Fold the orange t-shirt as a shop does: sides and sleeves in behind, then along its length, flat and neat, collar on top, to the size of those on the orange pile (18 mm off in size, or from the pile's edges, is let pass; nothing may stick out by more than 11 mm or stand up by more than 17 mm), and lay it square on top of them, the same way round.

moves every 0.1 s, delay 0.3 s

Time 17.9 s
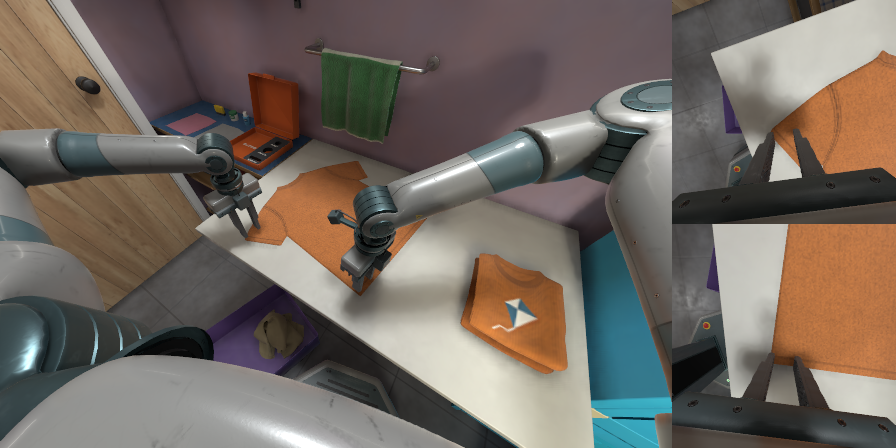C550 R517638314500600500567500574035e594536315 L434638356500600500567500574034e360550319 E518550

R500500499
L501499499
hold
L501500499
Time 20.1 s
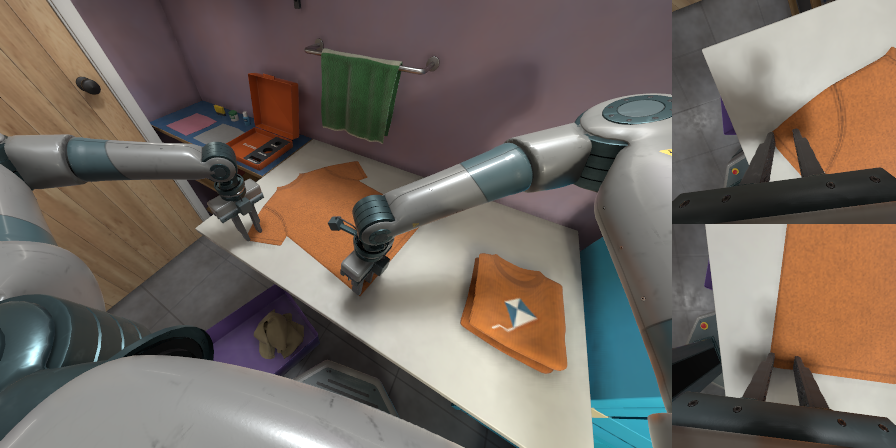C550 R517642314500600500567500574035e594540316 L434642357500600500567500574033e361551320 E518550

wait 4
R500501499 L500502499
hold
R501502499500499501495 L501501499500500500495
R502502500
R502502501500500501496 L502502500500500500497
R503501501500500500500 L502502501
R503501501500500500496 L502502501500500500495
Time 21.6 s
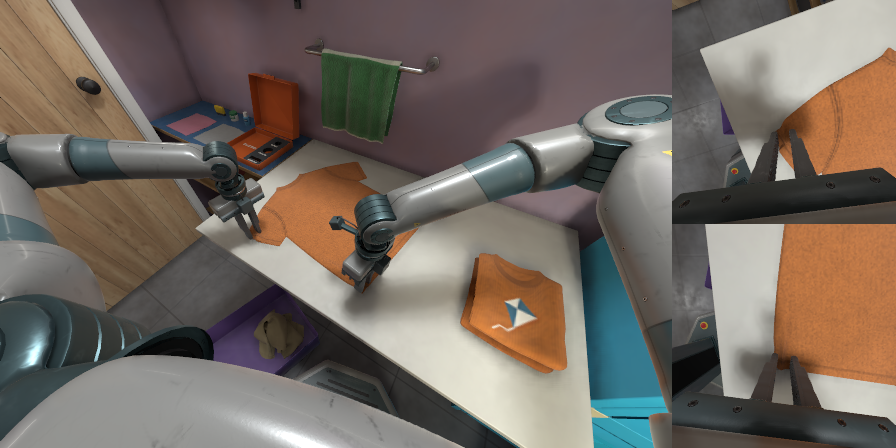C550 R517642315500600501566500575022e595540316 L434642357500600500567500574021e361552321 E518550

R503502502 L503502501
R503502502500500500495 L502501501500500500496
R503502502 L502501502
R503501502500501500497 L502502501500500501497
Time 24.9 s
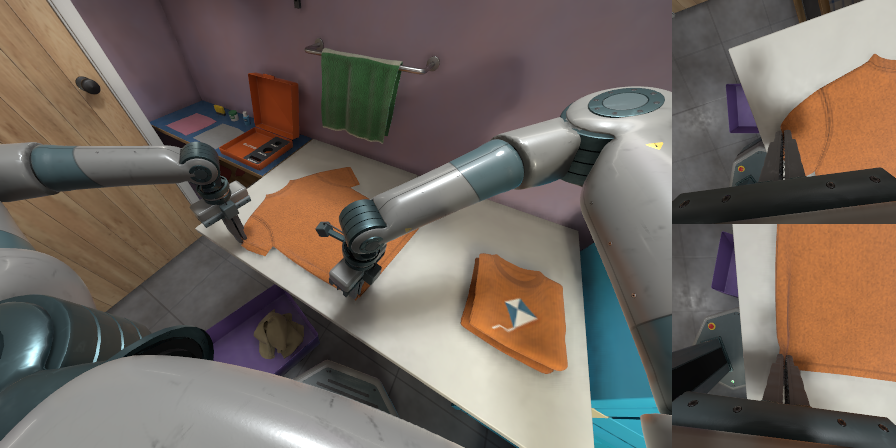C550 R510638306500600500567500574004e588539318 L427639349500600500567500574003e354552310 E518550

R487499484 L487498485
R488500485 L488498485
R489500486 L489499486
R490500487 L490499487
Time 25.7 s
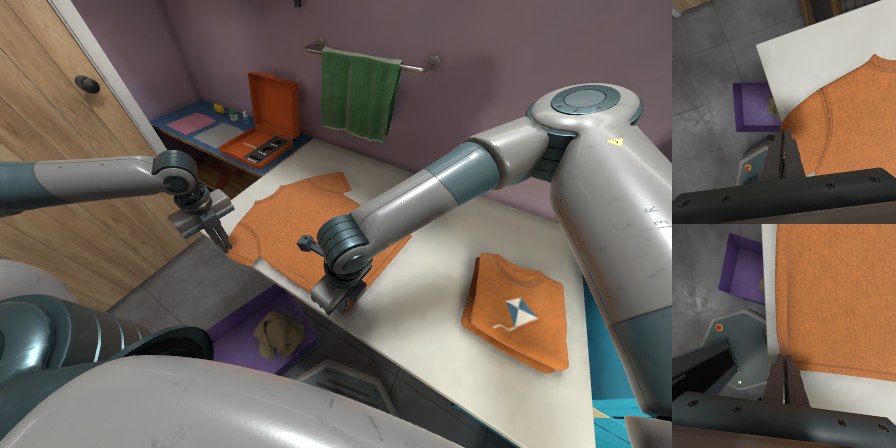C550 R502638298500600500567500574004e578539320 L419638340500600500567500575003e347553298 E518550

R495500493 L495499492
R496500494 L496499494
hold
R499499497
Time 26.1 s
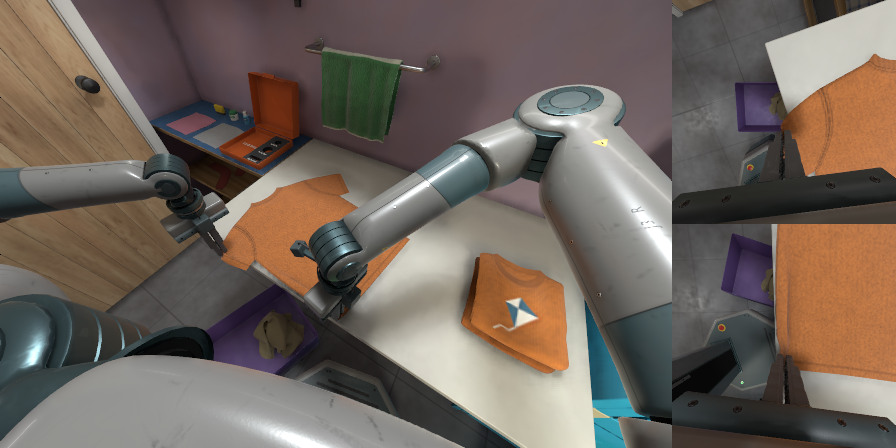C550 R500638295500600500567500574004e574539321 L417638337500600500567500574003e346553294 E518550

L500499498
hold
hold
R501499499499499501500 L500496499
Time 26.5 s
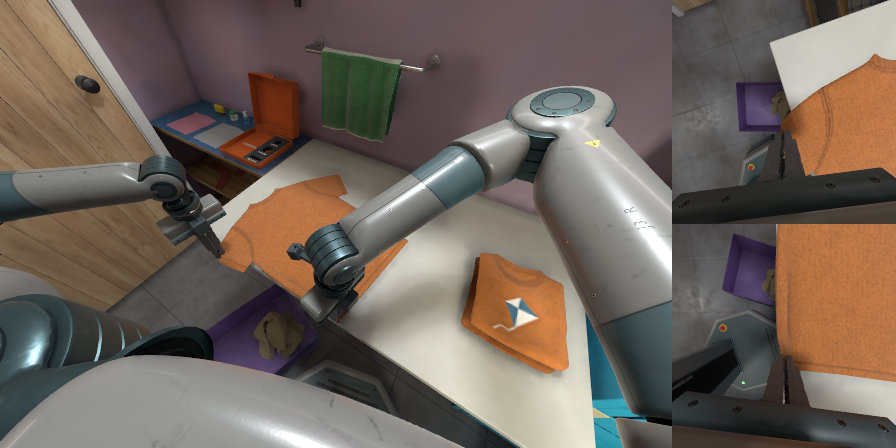C550 R499638293500600500567500574004e573540321 L416638336500600500567500574003e345553292 E518550

R501498499 L501492499499500501500
R501497499498500502500 L501488500498500502500
R501496499498500503500 L502485500497500503500
R501496500497500503500 L503483502497500503500
R501496500497500503500 L504481503497500503500
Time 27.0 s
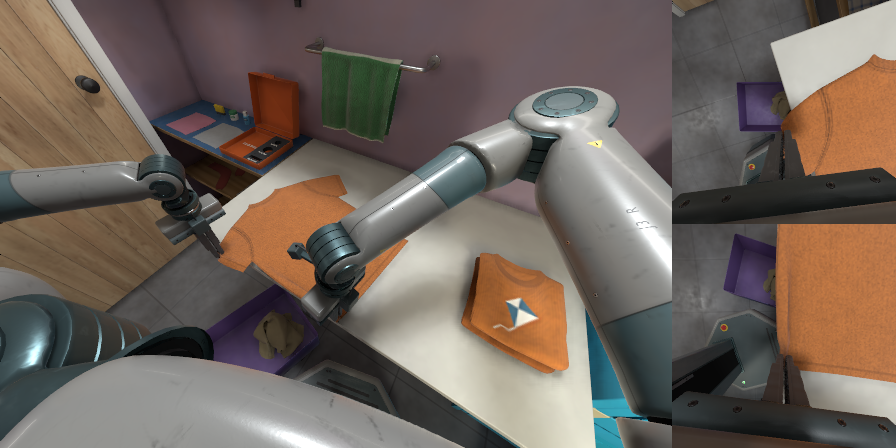C550 R499637293499600499566501575004e573540321 L415637336500600499567501574003e345553292 E518550

R502496501496500503500 L505480504497500503500
R502495501496500504500 L506479506496500503500
R503495501496500504500 L508478507496500504500
R503495502496500504500 L510478509495500504500e515489528
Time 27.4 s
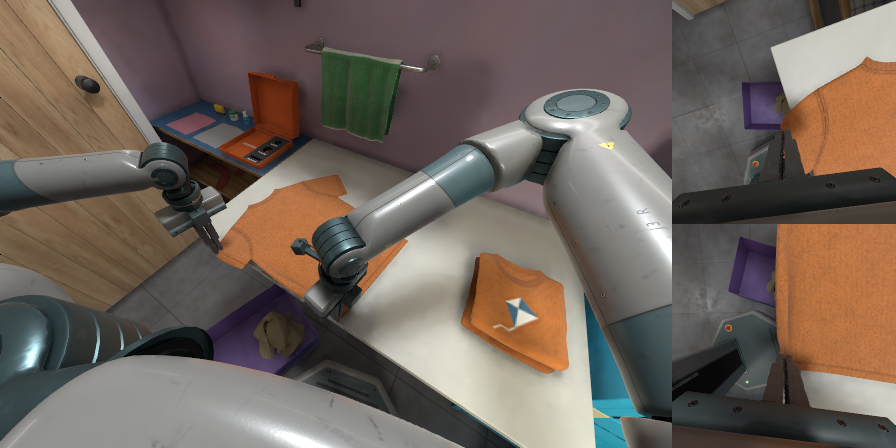C550 R499636294496600496566505575004e577540321 L416632337497600496567505574003e346553296 E518550

R503495502495500504500 L513477512496500505500e518488532
R504495503495500505500 L515477514495500505500e521486535
R505495504495500505500 L517478517495500505500e525487538
R506495505495500505500 L519478520495500505500
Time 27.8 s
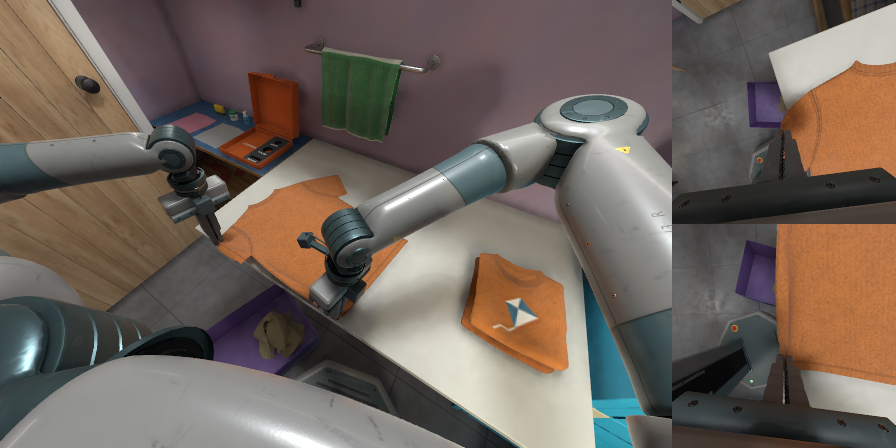C550 R500635294492599492566511574004e582542320 L419626339493599491566511574003e349551302 E518550

R506495505495500505500e522504493 L521480522495500505500
R507495506494500505500 L523482524495500505500
R507496506494500505500 L525484526495500505500e536486541
R508496507494500506500 L527486528494500505500
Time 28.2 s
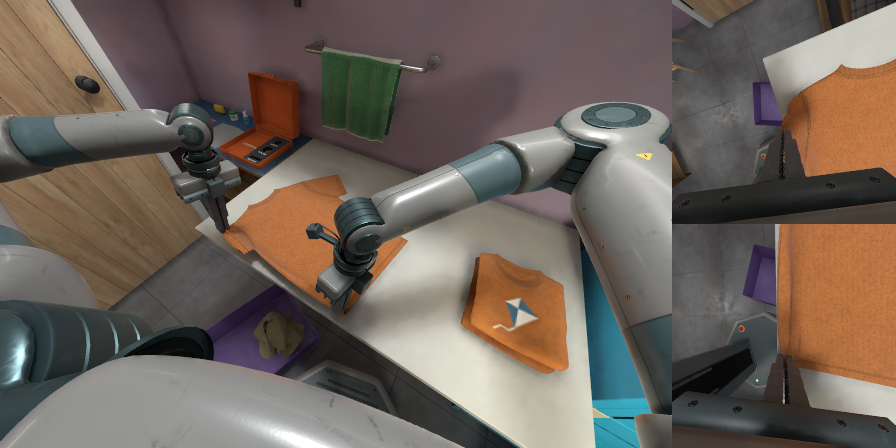C550 R501634296487598486565518573004e589543318 L424619345488598486566519573003e356546313 E518550

R508497507494500506500 L529489529494500506500
R509498507494500506500 L529493530494500506500
R509498508494500505500 L530496531495501506500
R509499508494500505500 L530499531495501505500
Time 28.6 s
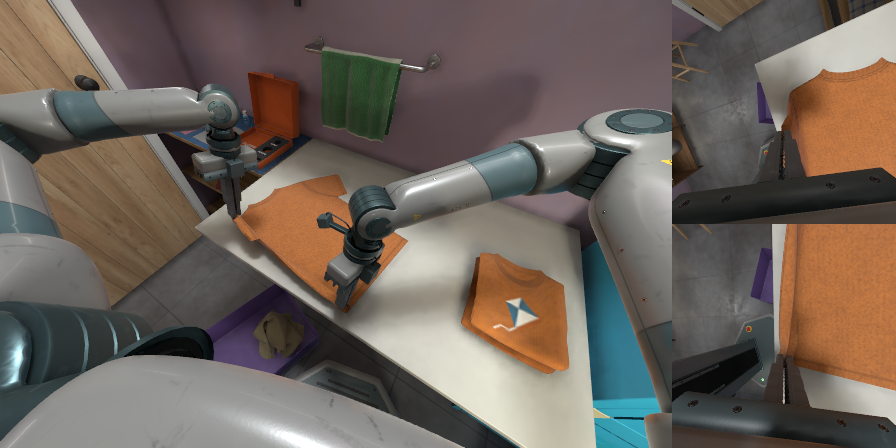C550 R503632298482596480564527572004e596544316 L431614353483596480564527572003e367542326 E518550

R508500508494500505500 L530503531495500505500
R508500508494500506500 L529505530495500505500
R508501507494500506500 L527509529495500506500e550502529
R507501506494500506500 L526511527495500506500
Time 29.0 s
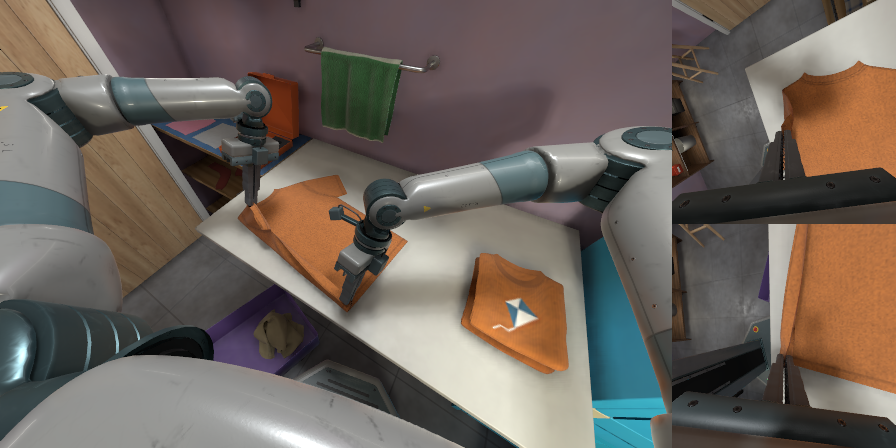C550 R505632301477594474562535570004e603548313 L440613363477594473563535569003e381540338 E518550

R507502506495500505500 L524514524495500505500
R506502505495500505500 L523516522495500505500e550505522
R506503505495500505500 L520518520495500505500e549503519
R505503504495500505500 L518519518496500505500e548503517
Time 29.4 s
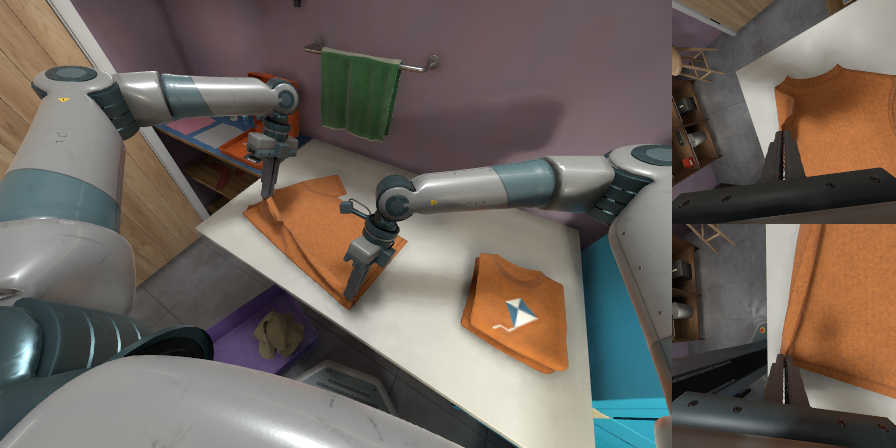C551 R508633304471590468560544567004e608553310 L448616373471590467560544567003e396541347 E518550

R505504503495500504500 L515519516496501504500
R504503503495500504500 L513520513496501504500
R503503502495500504500 L510520511496500504500
R502503502496500504500 L508520508497500504500
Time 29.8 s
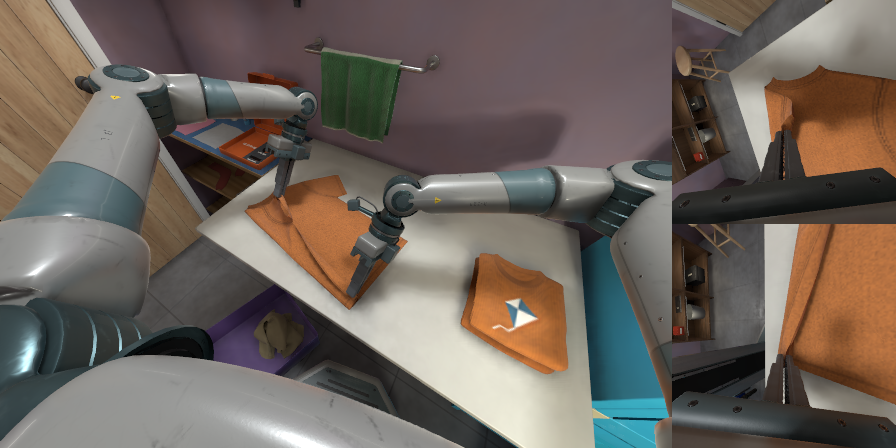C551 R509634305466586463557550565004e611558308 L455622379467586462557551564003e410542353 E518550

R502503501496500504500 L507518506497500504500
R502503500497500503500 L506517504497500503500
R501503499497500503500 L504516503497500503500
R501502499497500503500 L503515501497500503500
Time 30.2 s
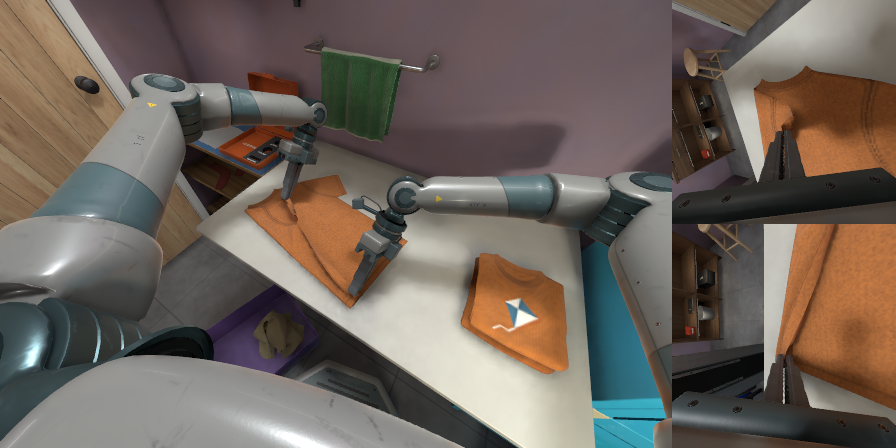C551 R510635306463583458555556562004e613562306 L458629383463583458555556562003e421547356 E518550

R501502499 L502513500
R501502499498500502500 L502511499498501502500
L501507500
R500500499499500501500
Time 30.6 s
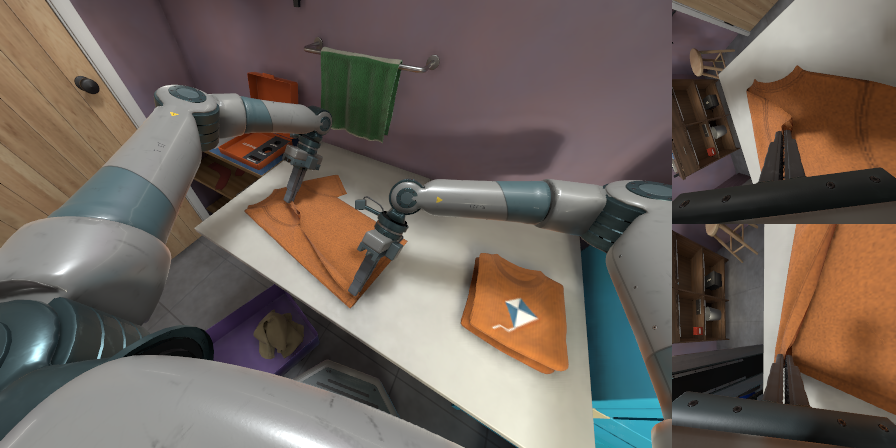C551 R510636307460580456553560560004e614565305 L459634385460580455553560560003e427551358 E518550

L500501499
hold
hold
hold
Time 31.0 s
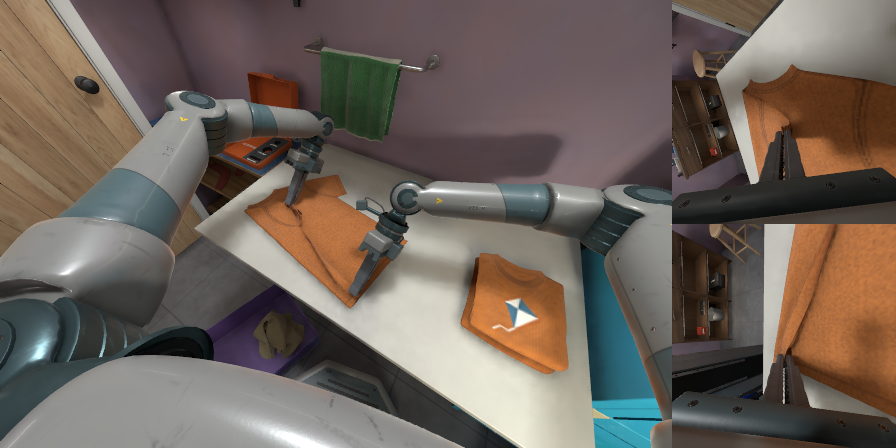C551 R510637307459579454552561559004e615567305 L459637385459579454553561558003e430554358 E518550

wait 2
L499495497500499500500
L497490495501499500500
L495485492502499499500
Re499502500 L492481490503499498500e482484497
L491478488503499497500
L489476487503500497500
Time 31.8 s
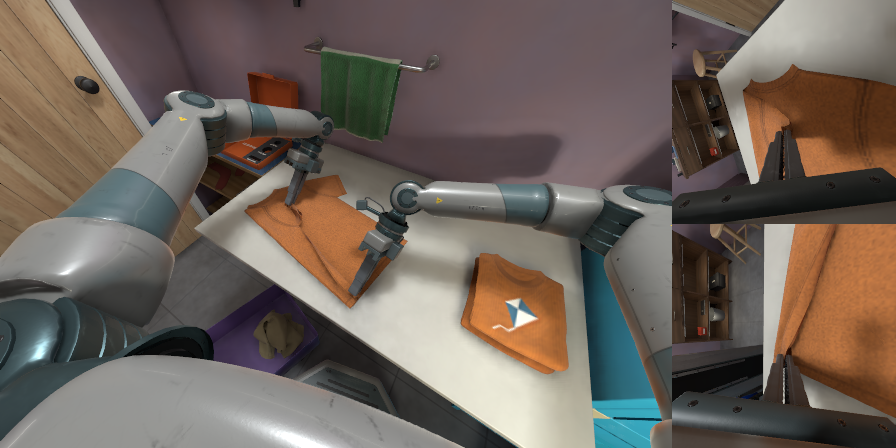C551 R510637307459579454552561559004e614567305 L459636384459579454553561559003e429554358 E518550

L487476484503500497500
L486477483504500497500
L485478482504500496500
L485480481504500496500
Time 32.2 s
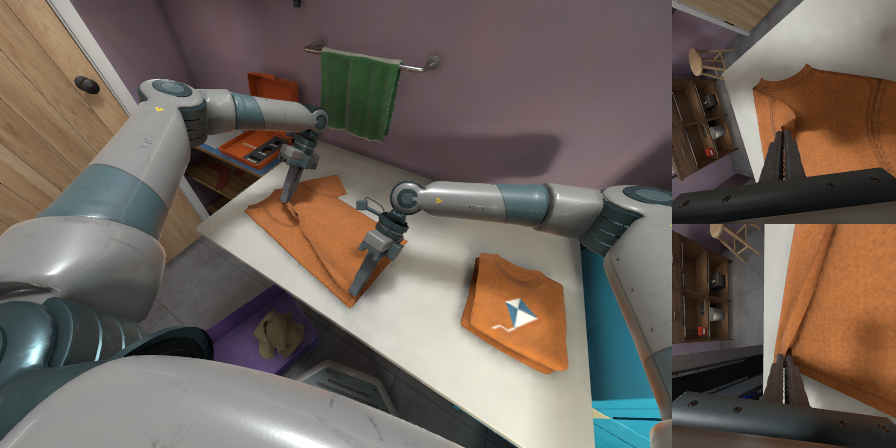C551 R510637307459579454552561559004e615567305 L456630381462582457554558561003e421548357 E518550

L485482481504500496500
L486485482503500497500
L488487484503500497500
L491490487
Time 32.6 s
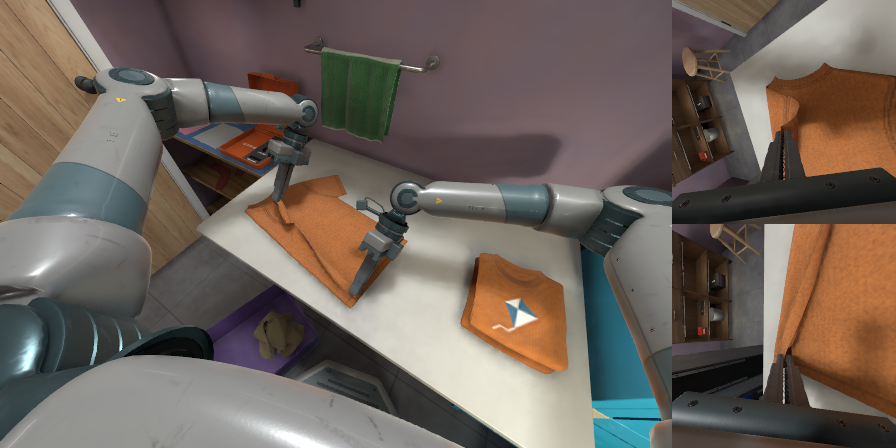C551 R510637307459579454552561559004e615567305 L452624376465585461557552564003e409543353 E518550

L496495493
L501500499499500501500
L505504504498499502500
L508507507497500503500
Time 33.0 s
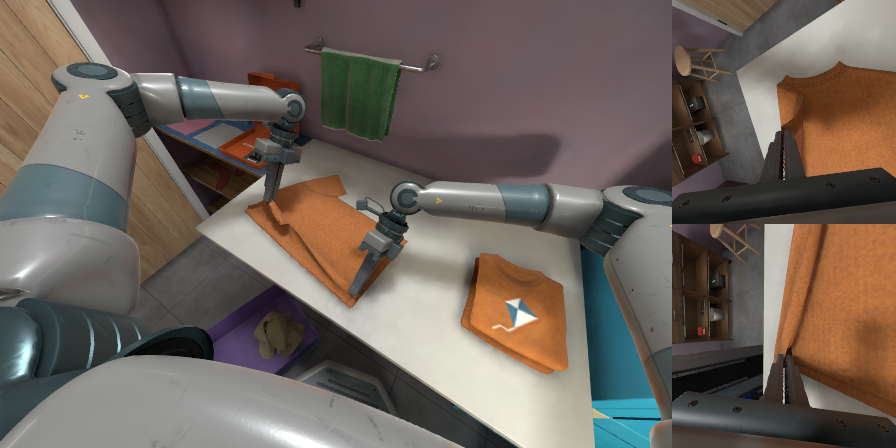C550 R510637307459579454552561559004e615567305 L447620372468588464558548566003e400540349 E518550

L509509508497500503500e524505510
L510511509497500503500
L510513510497500504500
L510515510497500504500
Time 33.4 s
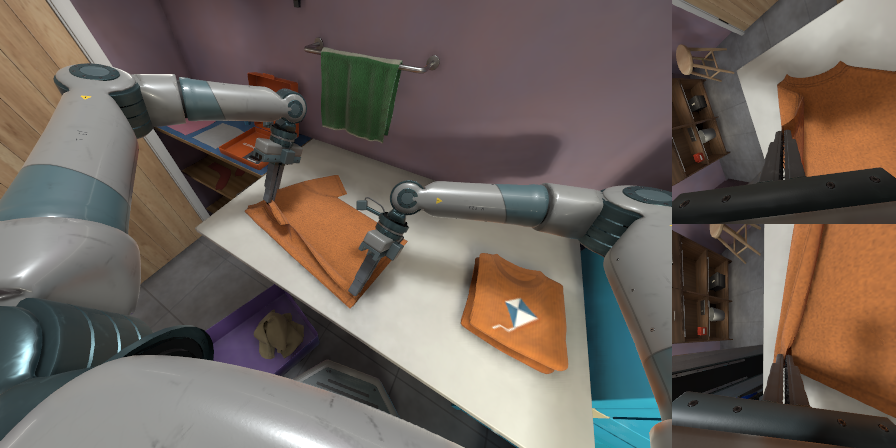C550 R510637307459579454552561559004e615567305 L448621372467587463557550565003e402541350 E518550

L510516510496500504500
L509517509497500503500
L508518508497500503500
L507518506497500503500
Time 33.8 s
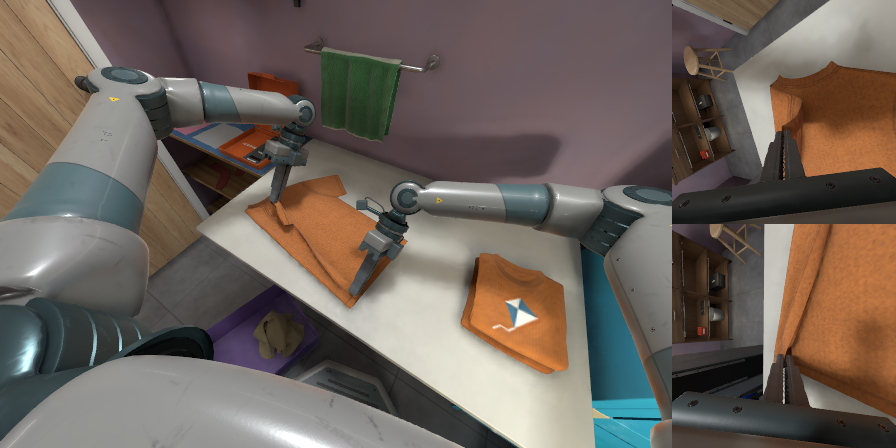C550 R510637307459579454552561559004e615567305 L451624376464584459556554563003e410543354 E518550

L506517505
L505515503498501502500
L504513503499501502500
L503510502
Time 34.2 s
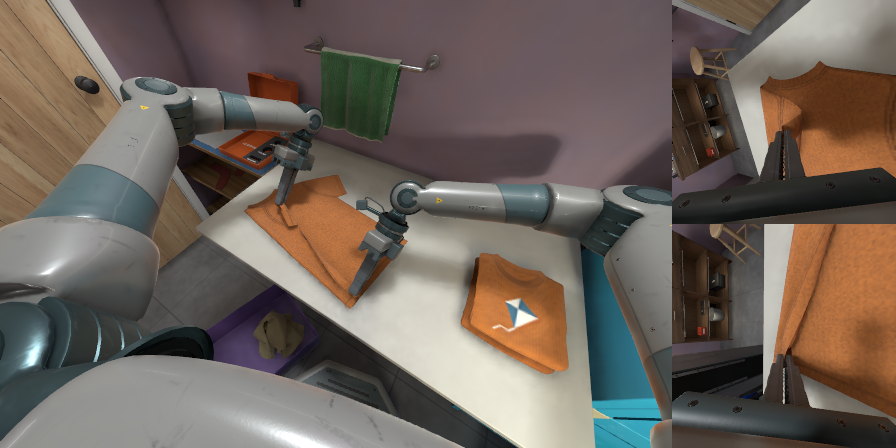C551 R510637307459579454552561559004e615567305 L454630379461581456553559561003e418548356 E518550

L502507501499500501500
hold
hold
hold
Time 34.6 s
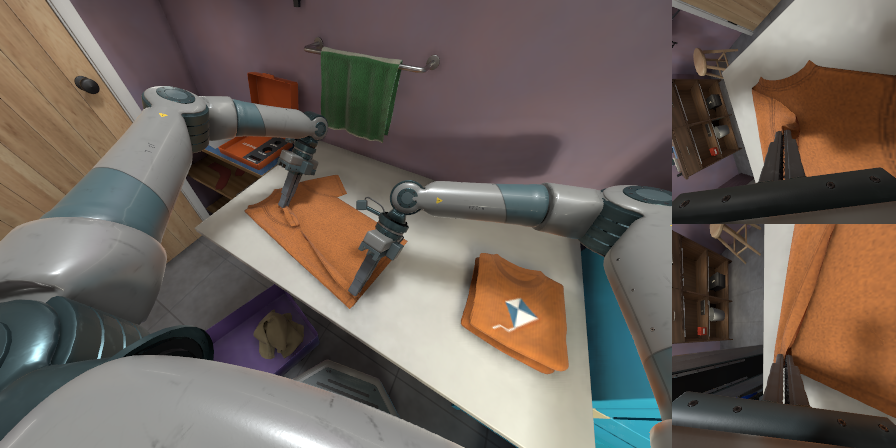C551 R510637307459579454552561559004e615567305 L455635380459579455553561559003e423552357 E518550

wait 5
L502498500
L504497502
L506496504
L508497506
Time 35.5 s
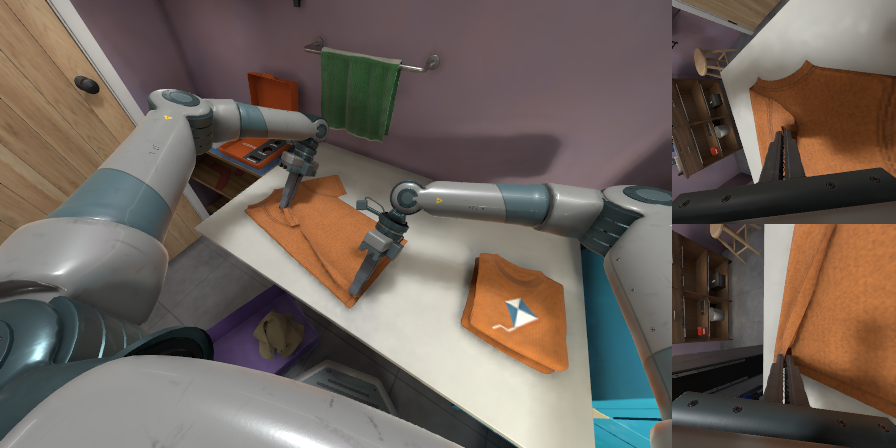C551 R510637307459579454552561559004e615567305 L455636380459579454552562559003e423553357 E518550

L508498507
L508499507e520502504
L507500507
R501499499500500500510 L506501505500501500510
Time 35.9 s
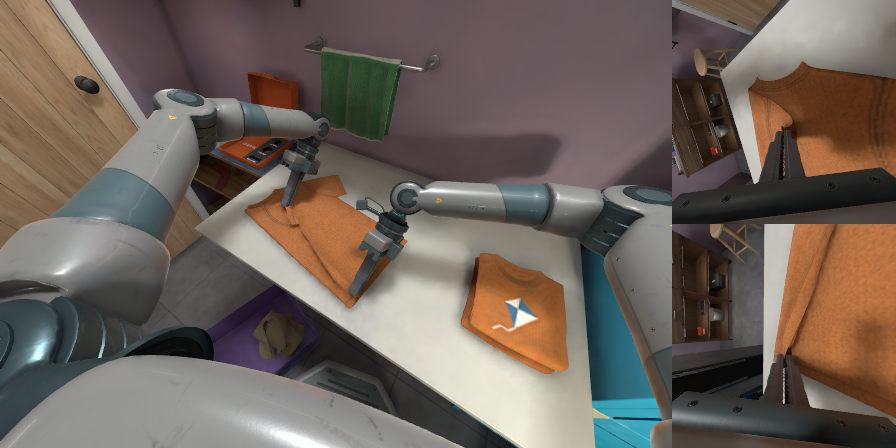C551 R510637307459579454552561559004e615567305 L457636382459579454552562559003e425553358 E518550

R501498500501500499505 L505500504502500499506
R502498501502500498500 L504498503503500498507
R502497502503500497506 L504497503504500497500
R503496502504500496512 L503496503505500496507
